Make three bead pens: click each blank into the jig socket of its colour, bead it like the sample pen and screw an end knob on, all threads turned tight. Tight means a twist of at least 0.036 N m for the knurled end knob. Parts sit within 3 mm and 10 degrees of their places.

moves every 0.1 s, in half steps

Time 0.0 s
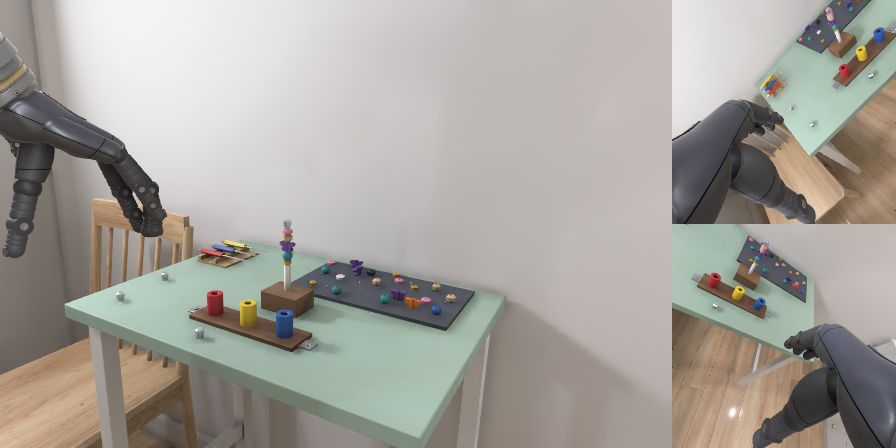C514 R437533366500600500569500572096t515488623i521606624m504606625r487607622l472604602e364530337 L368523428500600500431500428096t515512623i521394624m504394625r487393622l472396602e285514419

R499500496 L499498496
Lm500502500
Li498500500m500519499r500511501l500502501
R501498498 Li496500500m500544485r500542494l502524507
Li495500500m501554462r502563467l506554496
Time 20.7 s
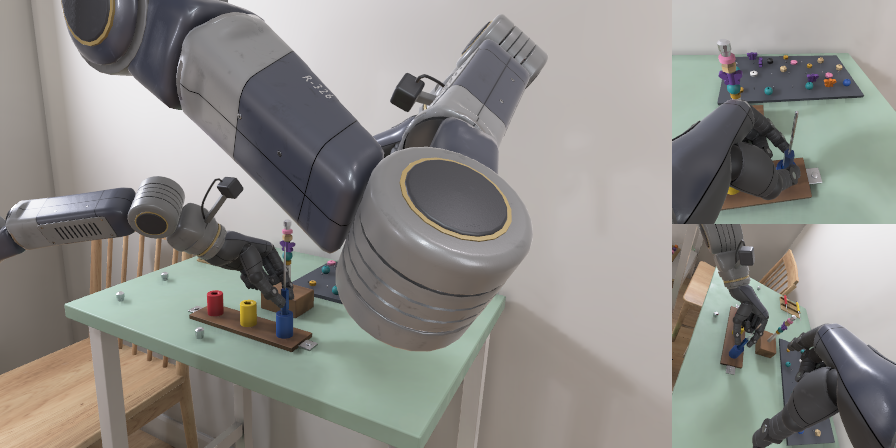C514 R514535406489599513437483576072t515488623i515606624m506544574r490540567l479539559e511520318 L479577431558579478468498405007t516469624i515437626m507457573r490460565l479461559e363556424

L495502497504470514500
L499496498503470512500
L501496496506464515500
L502494493506462515500
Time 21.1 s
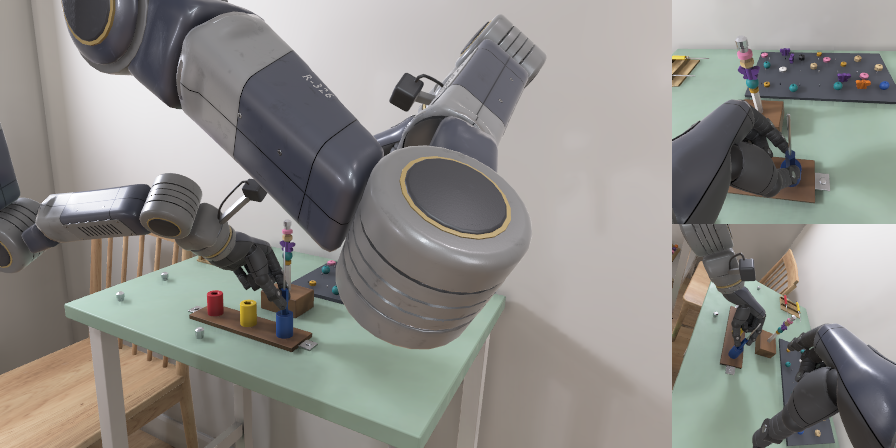C514 R514536407489599513437483576072t515488623i515606624m506544574r490540567l479539559e511520318 L479578432553584493489499401007t515469625i515437626m507457574r490460566l478461560e376554432

L502494491505476509500
hold
hold
hold
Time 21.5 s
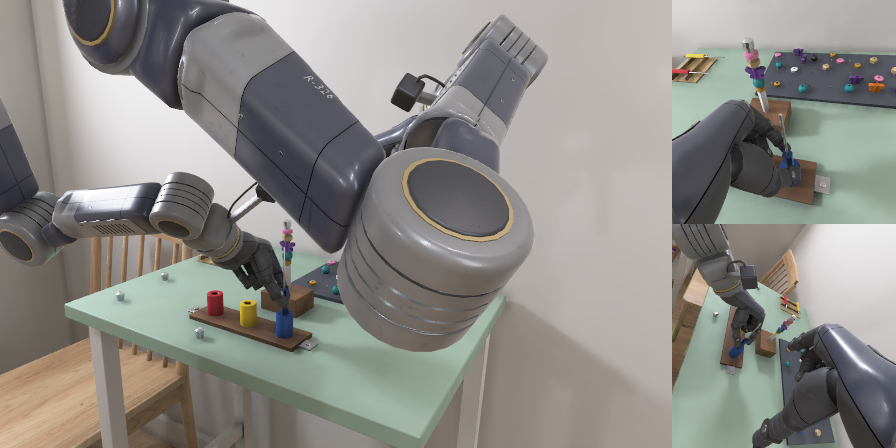C514 R514535406489599513437483576072t515488623i515606624m506544574r490540567l479539559e511520318 L479577431550587500500500400007t515469625i515437626m507457574r490460566l478461560e384552434

hold
Lt500498500i500502500
Lt500493500i500506500
Li501506500
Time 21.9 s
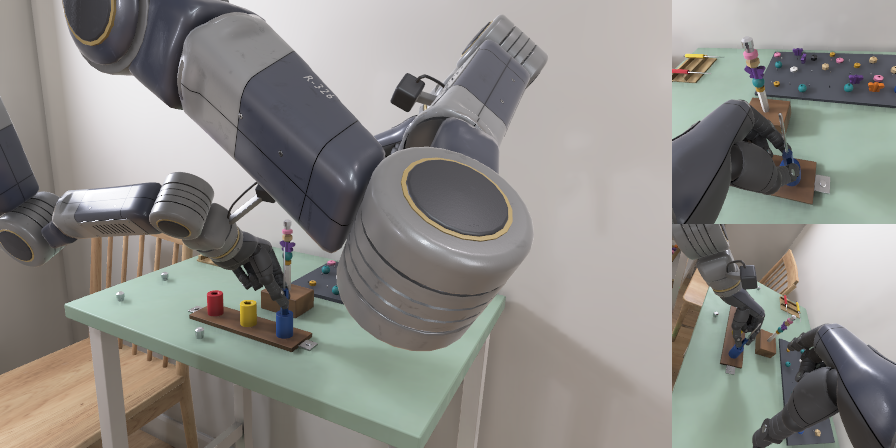C514 R514536406489599513437483576072t515488623i515606624m506544574r490540567l479539559e511520318 L480577431550587500500500400002t515465625i516441626m507457574r490460566l478461560e384552434

Lt500493499i501507499
Lt501491497i502509497
Lt502478491i503521491m500500498r500500498l501499498
Lt504467484i506531484m500500497r500500497
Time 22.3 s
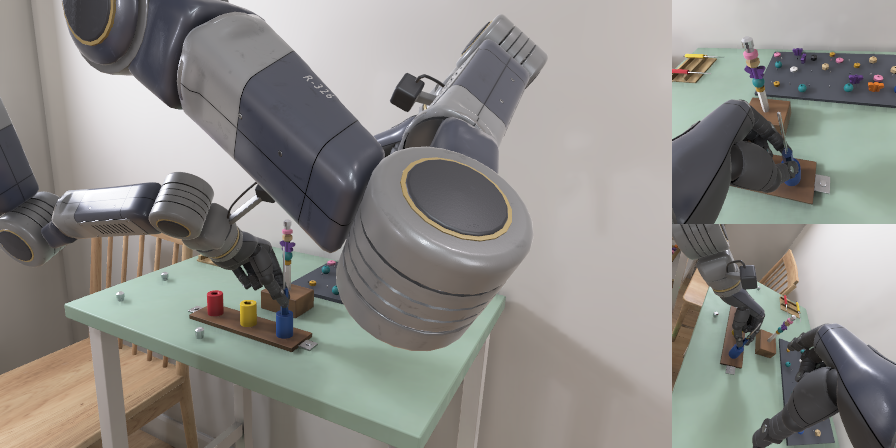C514 R514536406489599513437483576072t515488623i515606624m506544574r490540567l479539559e511520318 L479577431550587500499500400000t515463625i516443626m507457572r490460565l479461559e384552434

L498504501t505465482i507533481m500500497l501499497
L498510501i507534481m500500497r500500497
L496516501m500500497r500500497l500500498
L496522501m500500497r500500497l500500498
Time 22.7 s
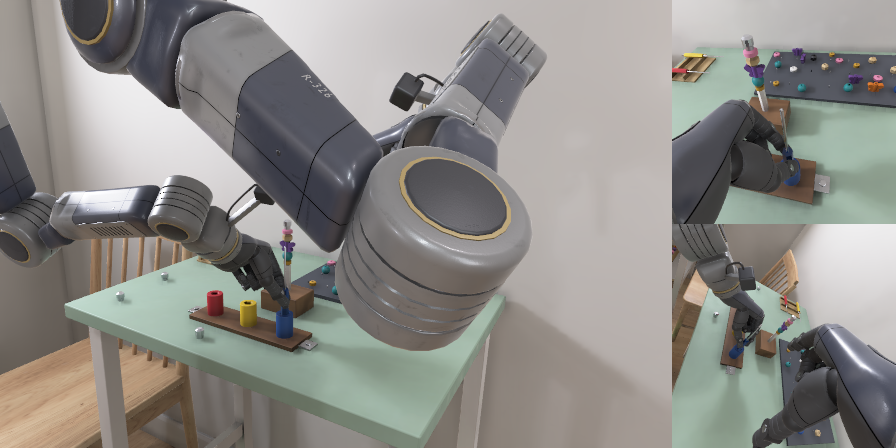C514 R513535406489599513437483576072t515488623i515606624m506544574r490540567l479539559e511520318 L479578431551586500499501400000t516462624i516443625m507456569r490460561l479460556e383552433

L498524501
L498522501m500500497r500500497l500499498
hold
L498522501m500500497r499499498l500499498
hold
L498516501m500499498r500499499l500499498
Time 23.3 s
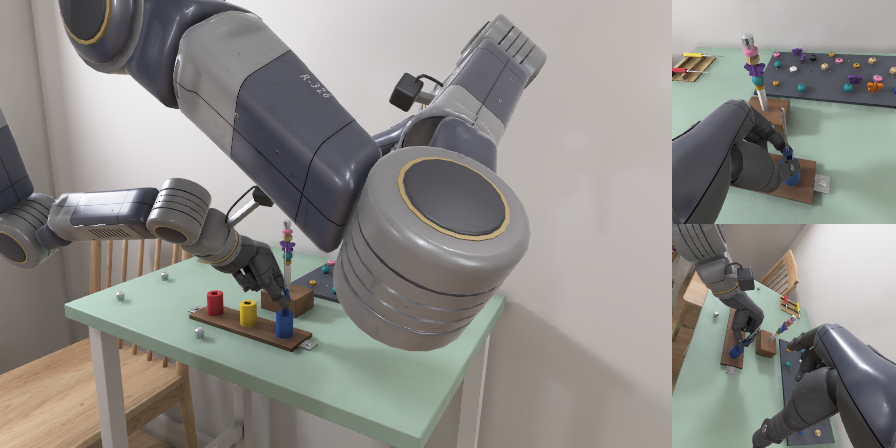C514 R513535406489599513437483576072t515488623i515606624m506544574r490540567l479539559e511520318 L479578431552586501499501400000t517462624i517443625m507456564r490459557l478459553e382553433

L498508501
L498500501r500499499
L498492501
L498490501
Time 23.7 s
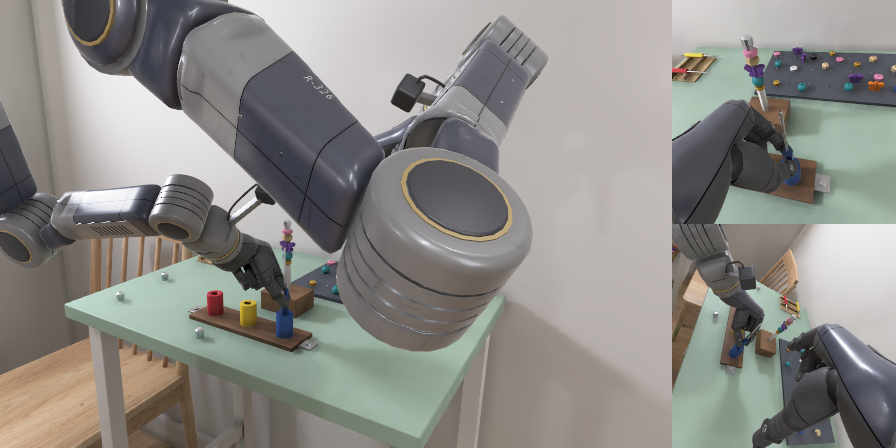C514 R514536406489599513437483576072t515488623i515606624m506544574r490540567l479539559e511520318 L479578431550587500499500400000t516463624i516443625m507455563r490458556l478458551e383553433

L498490501
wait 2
Lt505467484i506532483r500499499
Lt502483494i503516494r500499500
Lt501500500i500499500r500501500
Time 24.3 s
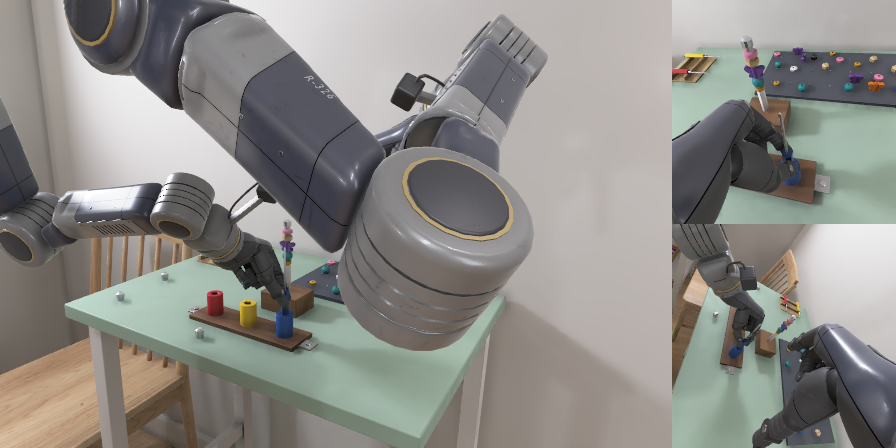C514 R514535406489599513437483576072t515488623i515606624m506544574r490540567l479539559e511520318 L480577431550587500500500400000t515464625i517443626m507455563r490457556l478458551e384552434

Lt500501500i499498500r500501500
Lt500502499i499497499
Lt501502499i500497499
L496502499t501508499i500492500m500500502r500501502l500501502
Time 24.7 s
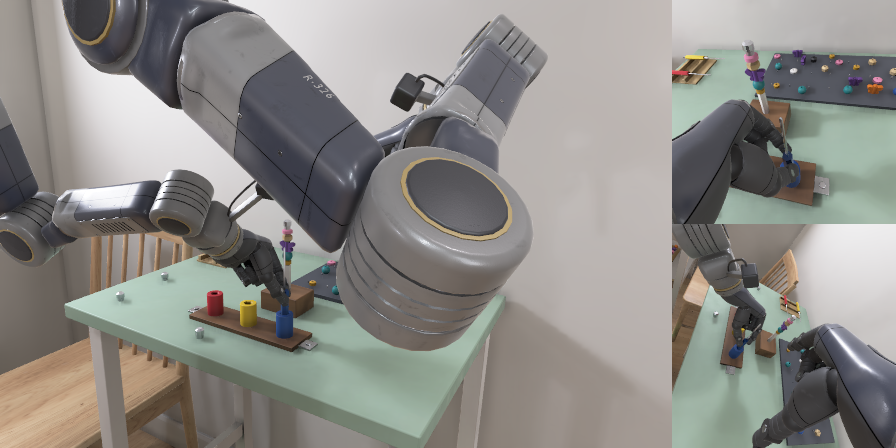C514 R514535406489599513437483576072t515488623i515606624m506544574r490540567l479539559e511520318 L480576432550586500500501400005t515467624i516439625m507455563r490458556l478458551e384552434

Lt501509500i499493501m500503504r500501506l501502503
Lt500506500m500501507r500501505l501502505
Lt500502500i499498500m500500504l500501504
Lm500500503r500500502
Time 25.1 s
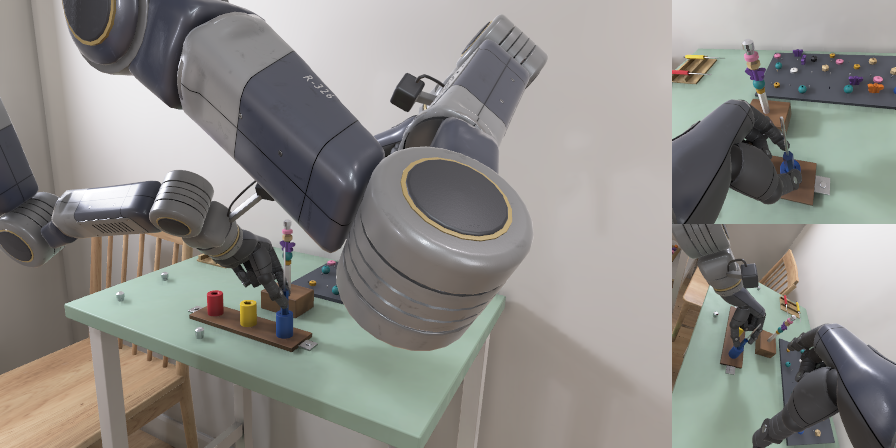C514 R514536406489599513437483576072t515488623i515606624m506544574r490540567l479539559e511520318 L479577432550587500499500400015t515474624i515433626m507457569r490460562l478460556e384552434

L487484499m499500502r500500502l500500502
L472462503m499500502r500500502e491500505
L465456524502502508500m500500502r500500502l500500502
L464466553505506519500m500500502r500500502
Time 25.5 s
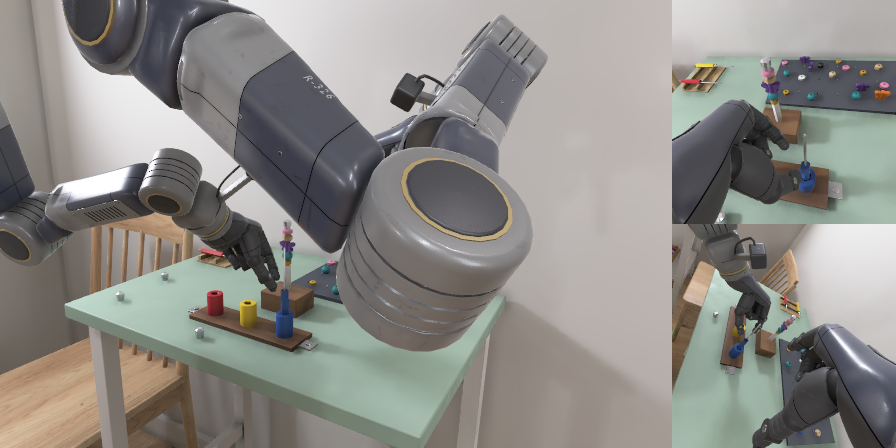C514 R514535406489599513437483576072t515488623i515606624m506544574r490540567l479539559e511520318 L474570435546589500498501400015t515474624i515432626m506457572r490460564l478460558e382552435

L468482583508510529500m500500502r500500502l501500501
L468492606510512537500l501501501
L469496616511512541500m500499502e500476554
L467498618511514541500e501470560
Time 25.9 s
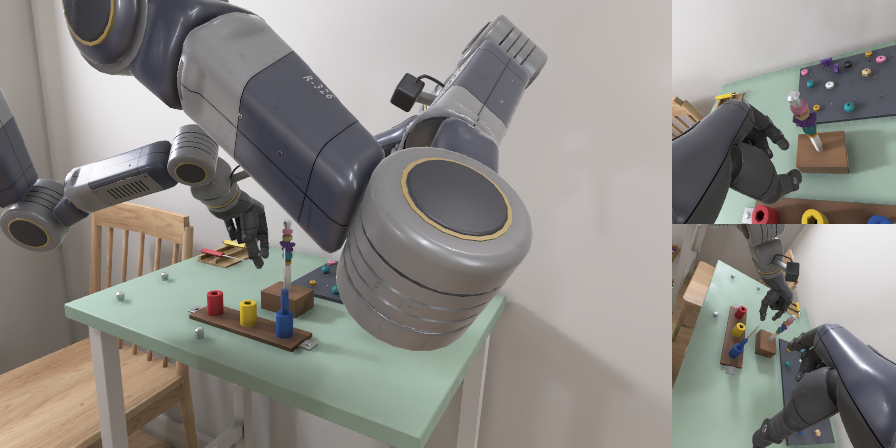C514 R514536406489599513437483576072t515488623i515606624m506544574r490540567l479539559e511520318 L468569455524597503489506401015t515474624i515432626m506457573r490460566l479461560e380549443

L467498618511514541500e499466558
L467502616511514541500e500464556
L467506616511514541500
L469512616511514541500
